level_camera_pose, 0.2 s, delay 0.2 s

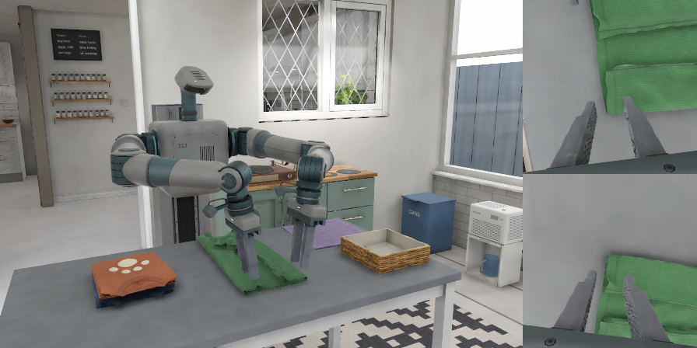R -37 455 1027, 12 99 6, -43 0 90, 38. L 100 456 1093, -13 99 -6, -43 0 90, 38. Base. Camera 517, 0 19 98, 100 1 0
R491614507512599506457500590038 L525614523487599494457500590038 B500500500

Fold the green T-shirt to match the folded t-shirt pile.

R490614508512599507457499590038 L525614524487599494457500590038
